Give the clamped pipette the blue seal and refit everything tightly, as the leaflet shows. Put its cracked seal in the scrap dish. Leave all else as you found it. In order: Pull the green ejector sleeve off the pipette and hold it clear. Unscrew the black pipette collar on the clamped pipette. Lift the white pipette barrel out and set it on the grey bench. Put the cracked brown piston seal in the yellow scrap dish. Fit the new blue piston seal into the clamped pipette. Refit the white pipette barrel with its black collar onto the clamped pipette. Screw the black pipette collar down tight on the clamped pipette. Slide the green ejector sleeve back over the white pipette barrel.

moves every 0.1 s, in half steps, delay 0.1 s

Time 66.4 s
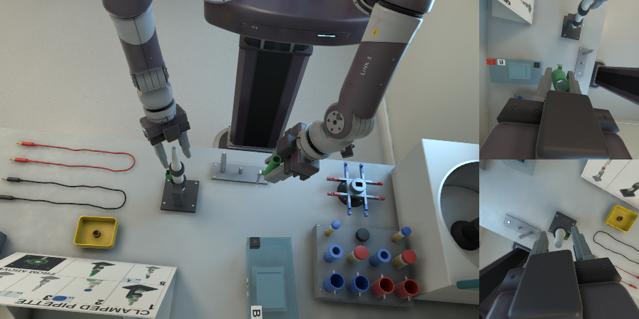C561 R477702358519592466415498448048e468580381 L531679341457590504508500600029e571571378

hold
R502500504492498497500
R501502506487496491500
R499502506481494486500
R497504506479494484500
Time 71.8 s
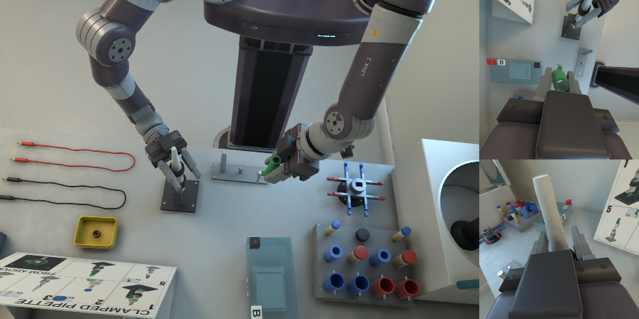C561 R485715349559517421420499440048e446637392 L531679341457590504508499600029e571571378

R482498543
R480498546
R478498542
R476498518
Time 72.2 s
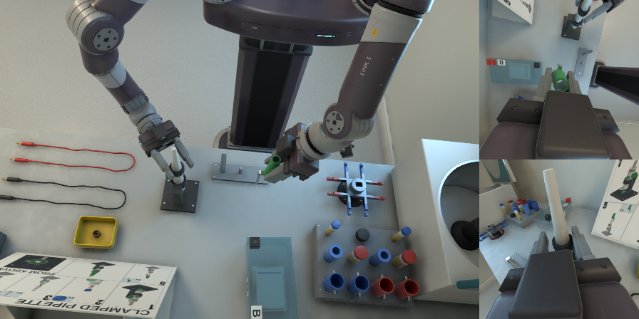C561 R479715357559517421420498440048e439637400 L531679341457590504508500600029e571571378

R476498494
R496500474
R519500464
R530500459
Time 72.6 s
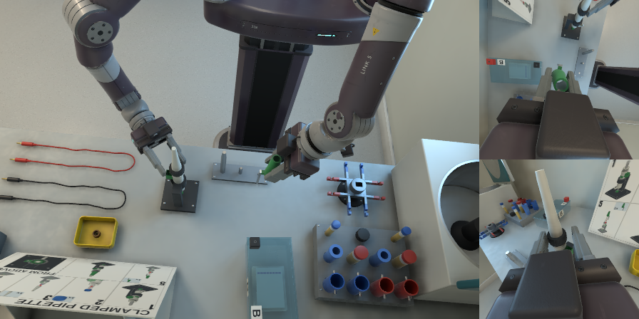C561 R476715358559517421420499440048e438637402 L531679342457590504508500600029e571571378

R530498461
R526498462
R523498466
R522498484
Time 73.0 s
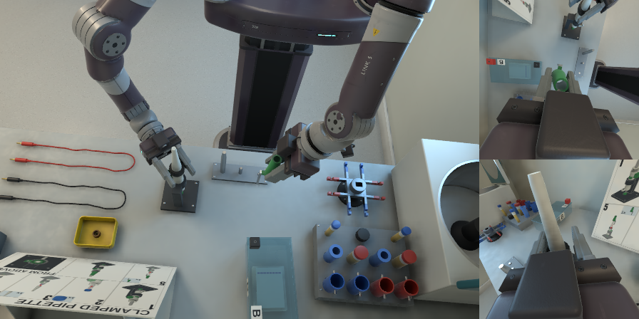C561 R482715350559517421420499440049e444637393 L531679341457590504508500600029e571571378

R518498506
R506498525
R489498535
R480498542
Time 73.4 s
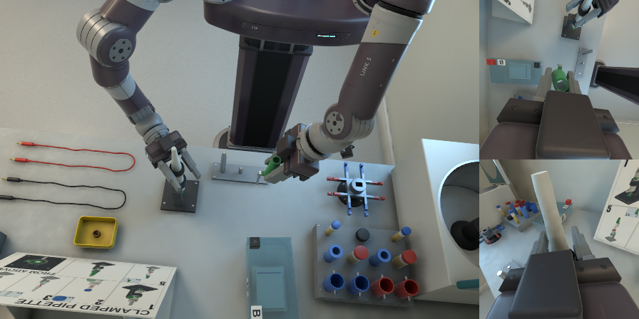C561 R485715349559517421420499440048e446637392 L531679341457590504508499600029e571571378

R480498544
R480498546
R480498544
R489498529
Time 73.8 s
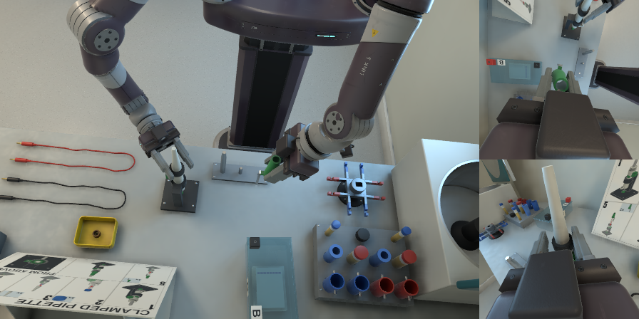C561 R479716357559517421420498440049e439638400 L531679341457590504508500600029e571571378

hold
hold
hold
R493498493
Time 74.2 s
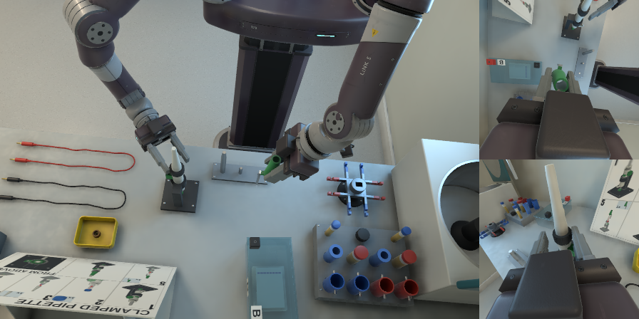C561 R477716361558517421420498441048e437638404 L531679341457590504508500600029e571571378

R484498482
R497498472
R519500466
R528500460
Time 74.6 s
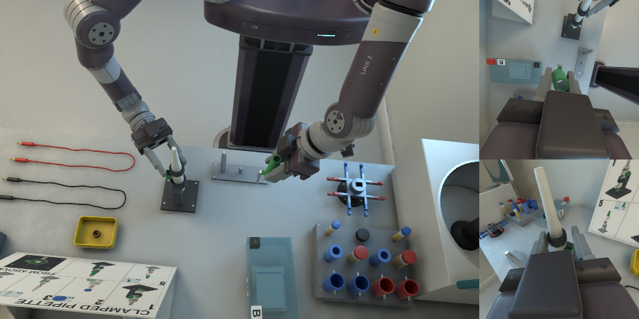C561 R476716358559517421420499440048e438638402 L531679342457590504508500600029e571571378

R530498461
R528498462
R523498464
R522498484
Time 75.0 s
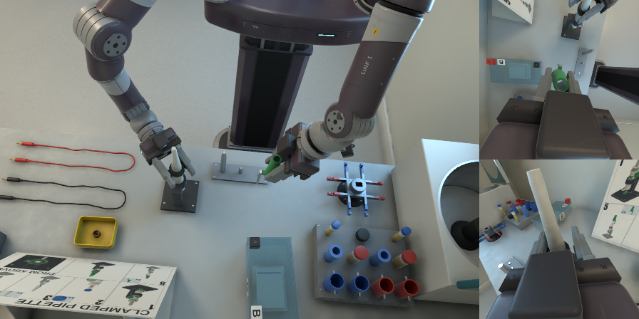C561 R482716350559517421420499440049e444638394 L531679341457590504508500600029e571571378

R518498506
R506498525
R489496535
R480498542
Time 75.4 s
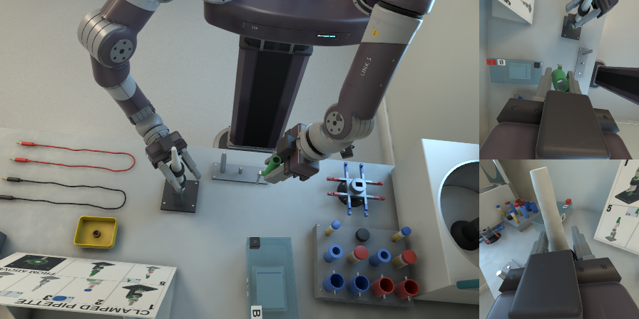C561 R485716349559517421420499440048e446638392 L531679341457590504508499600029e571571378

R480498544
R480498546
R478498542
R476498520
